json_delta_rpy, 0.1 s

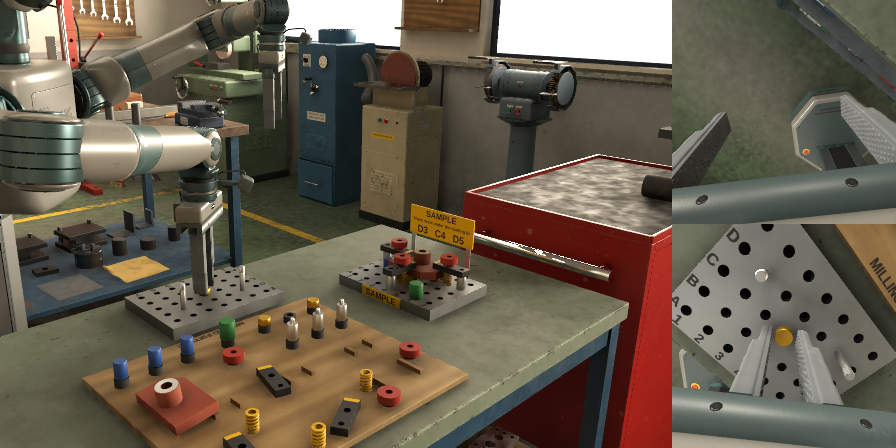R 489 -246 44, 0 0 -100, -8 -100 0, 27. L 556 260 273, 0 0 -100, 0 -100 0, 128. Base. Camera 784 -1407 540, -4 95 -31, 100 5 1

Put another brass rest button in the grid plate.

{"right": {"position": {"x": 1.8, "y": -2.1, "z": 18.6}}}
